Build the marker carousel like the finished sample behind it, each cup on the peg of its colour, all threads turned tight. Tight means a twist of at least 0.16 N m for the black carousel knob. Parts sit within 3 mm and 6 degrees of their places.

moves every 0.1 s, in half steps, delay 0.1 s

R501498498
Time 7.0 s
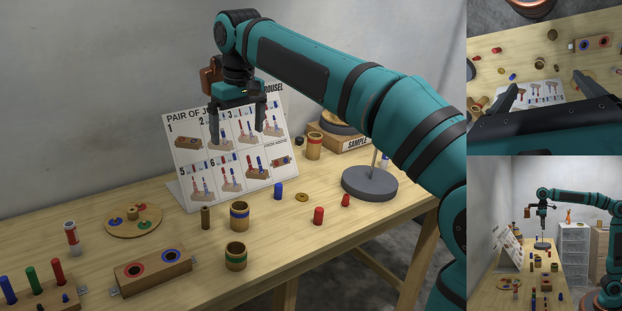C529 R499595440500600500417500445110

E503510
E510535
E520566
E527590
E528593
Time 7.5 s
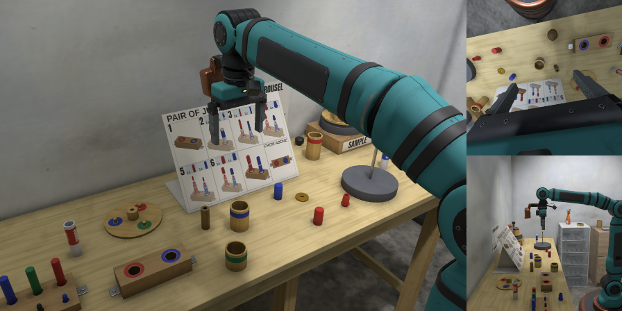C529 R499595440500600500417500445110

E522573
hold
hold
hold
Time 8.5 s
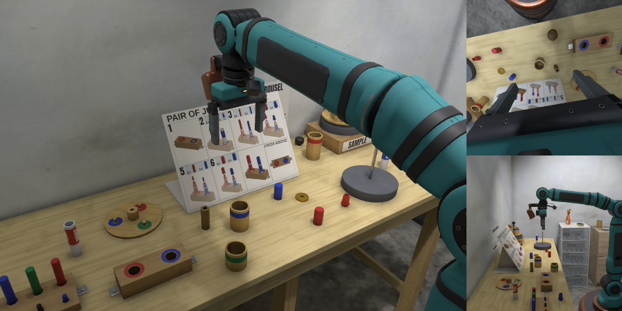C529 R500595440500600500417500445110

R536538526495522497466
R554556542492532495500
R571578557487546495500
R584590568483556493500
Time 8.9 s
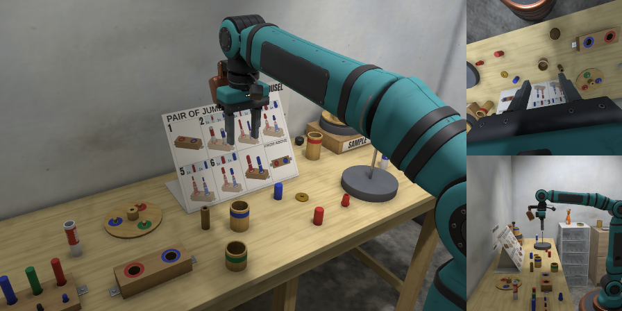C529 R504599444501600498412500452055

R590598573480564495500
R592600573479568494500
R590602572478572496500
R589600572478574498500
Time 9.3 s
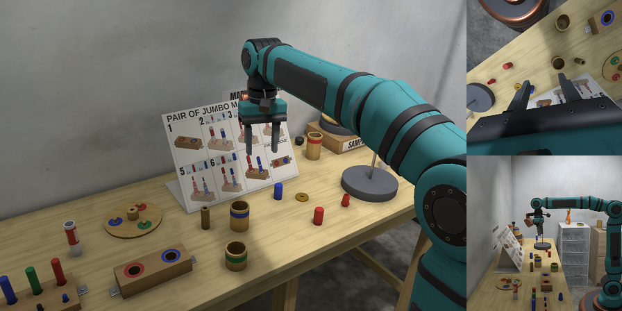C529 R517614455501599487402499483055

R589600573478574500500
R588600574478574503500
R586600574478572505500
R583600575479572507500
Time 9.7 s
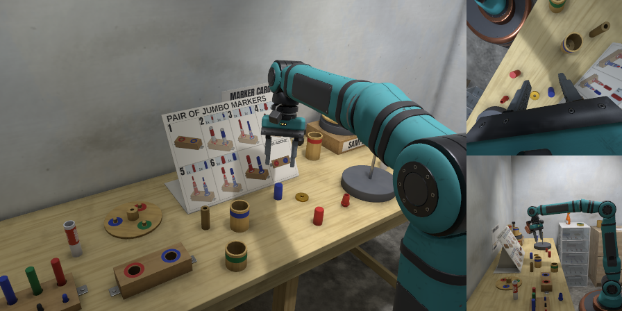C529 R530630466494597475403499523055

R583598575482568508500
R579596572484562509500
R569588564489552509500
R554576550491542509500
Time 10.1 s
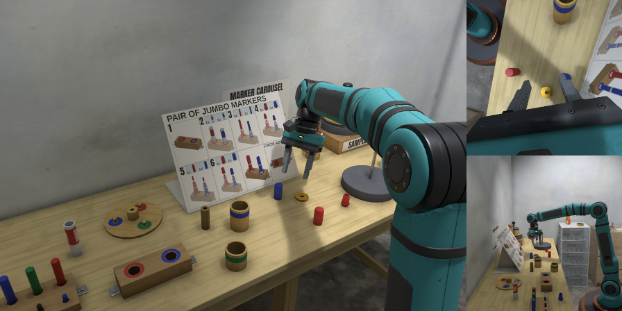C529 R543646478479593470418500557055

R535558533494528505500
R519540518497516503500
R510522507
R501510501
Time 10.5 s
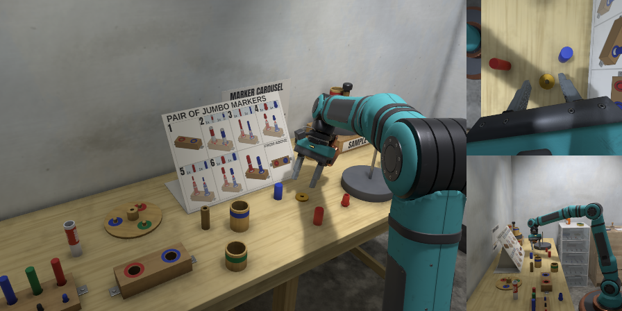C529 R551657485470591470430500572055

R501504499
hold
hold
hold
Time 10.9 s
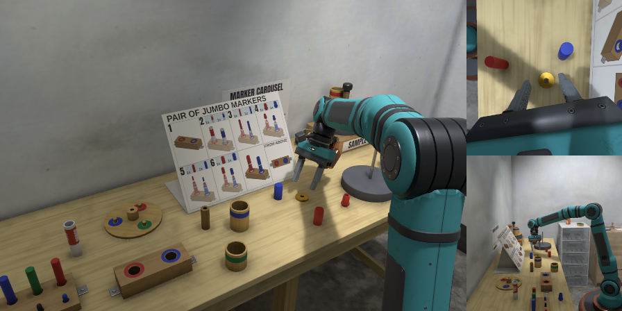C529 R551659486469591471431500572055

hold
hold
hold
R498494496
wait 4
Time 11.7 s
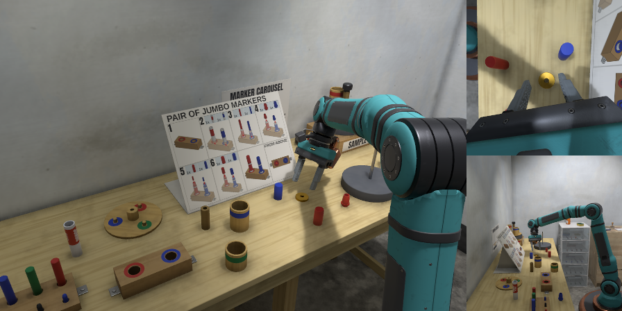C529 R551659486470591471431500572055

R499504499
R497512497
R497528497
R497542497
R498548496
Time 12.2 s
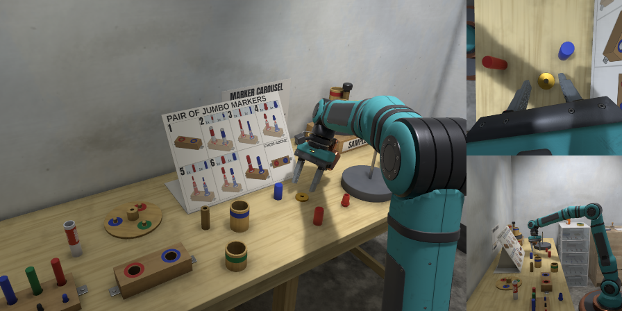C529 R551661486470591471431500572055

R498548496
R498538496500502500500
R500526497
R500514497
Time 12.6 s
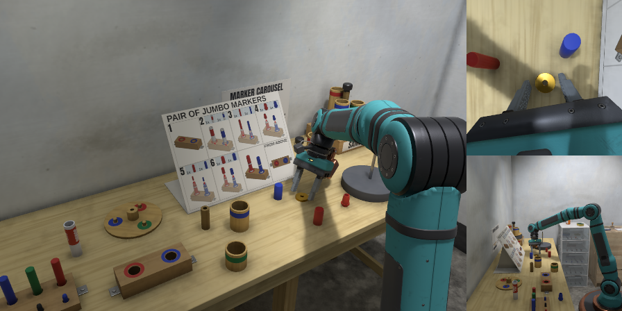C529 R551669485469591471431500573055

hold
hold
hold
R499498499500500500460
R499496499500500500460
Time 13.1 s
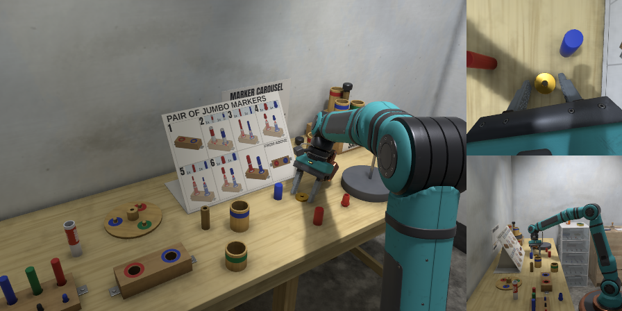C529 R551670485469591471432500573055

R499496499500500500460
R500496497500500500490
R500494497501500501490
R500484497501500501490
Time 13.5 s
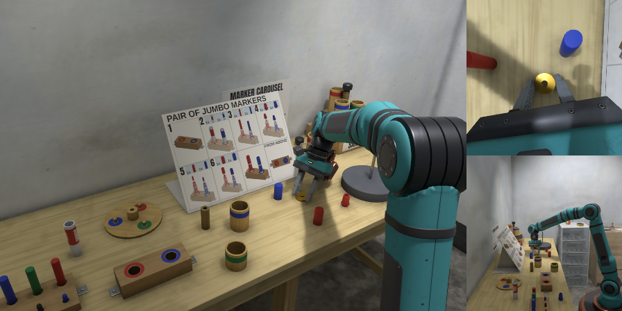C529 R550670486469590471432500573041

R500468497
R504438498500506500500
R511408502500514500500
R529386507500528500500
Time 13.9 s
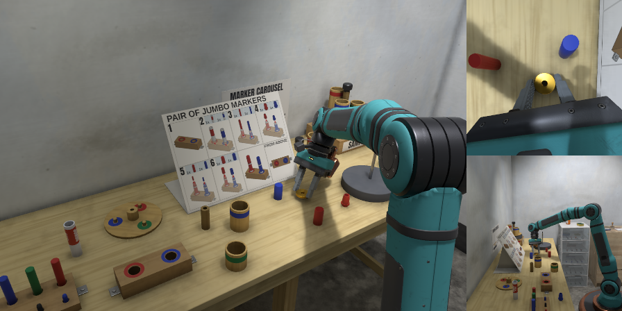C529 R551665486468590471432500574041

R547378513500538500500
R567384517500544500500
R579394521500548500500
R587406523500548500500
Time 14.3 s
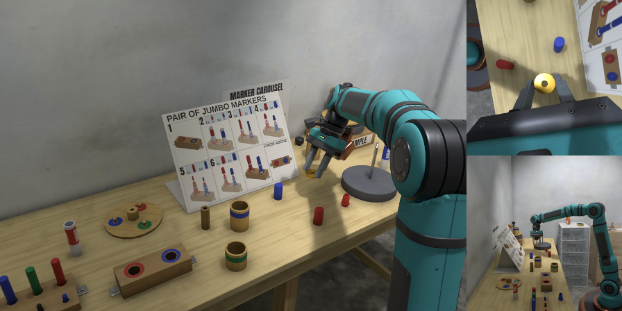C529 R558647488463590478448500585041

R592416524500550500500
R594422525500550500500
R597426526500550500500
R599430525500548500500
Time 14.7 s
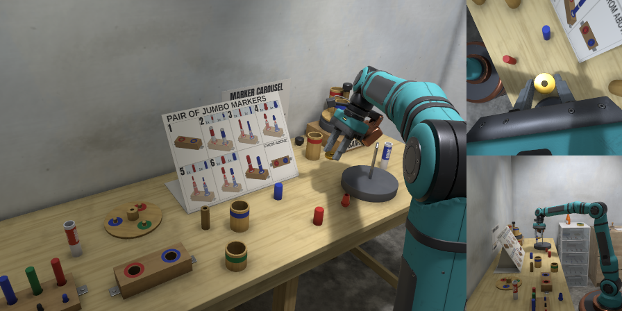C529 R572634492459590489473500596041

R601432527500548500500
R605434529500548500500
R610438528500550498500
R611454529500546498500
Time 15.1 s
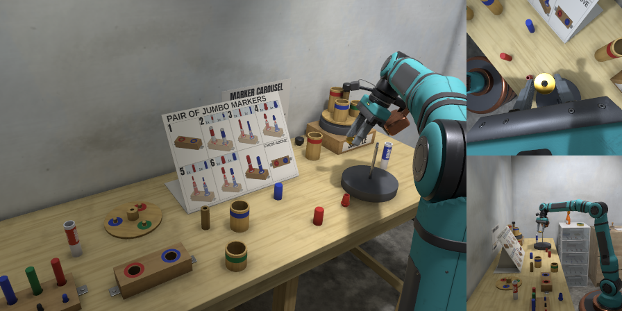C529 R588624497457590499499500600041

R607474528500542500500
R586506522500534500500
R565530517500528500500
R538538507502520500500
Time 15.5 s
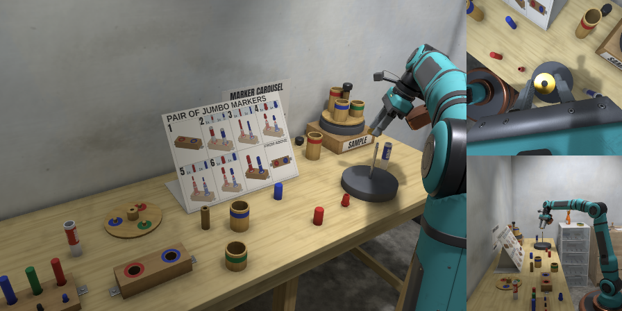C529 R604621501458590509521501598041

R519532502
R508520498502506499500
R501512498
hold
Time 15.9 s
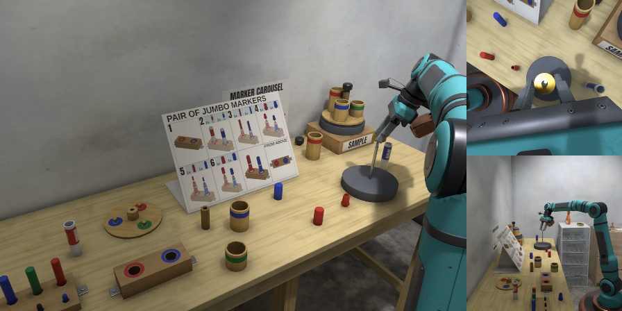C529 R608626502459590512528500596041

R499500498
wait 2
R499498498
R498502499
R496508499
R496510499
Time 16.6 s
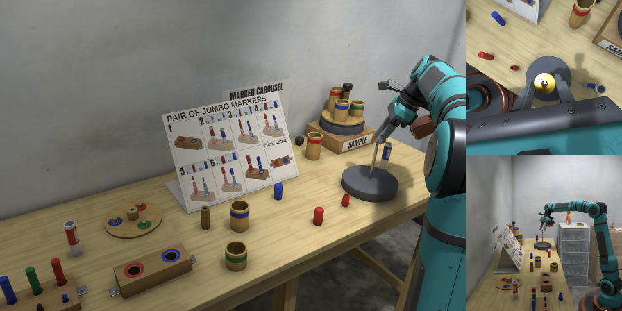C529 R608627502459590512528500596041

R498512499
R499512496
R499512496
R499512496
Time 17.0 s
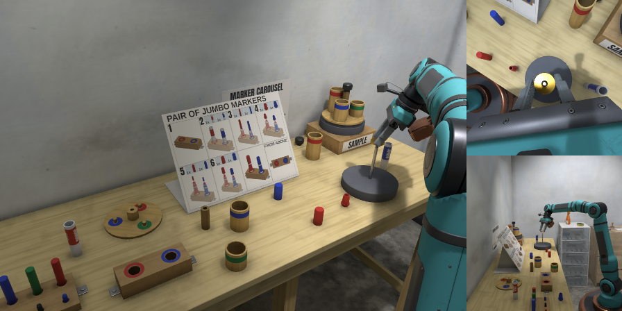C529 R607630503459590512528500596041

R499510498
R499510498
R501510498
R501512498
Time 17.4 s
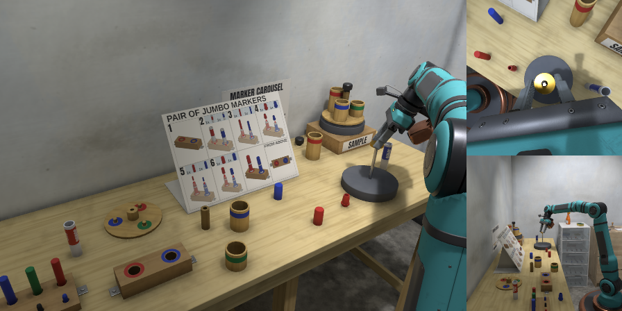C529 R607632503459590512528500596041

R501510498
R499496498
hold
hold
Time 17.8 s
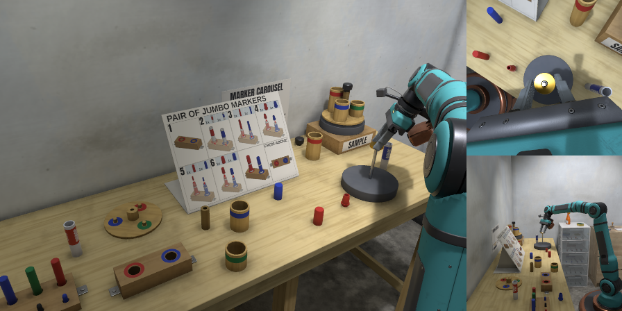C529 R607633503459590512528500596041

R499496496
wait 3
R499496496
R496498495
R498498494
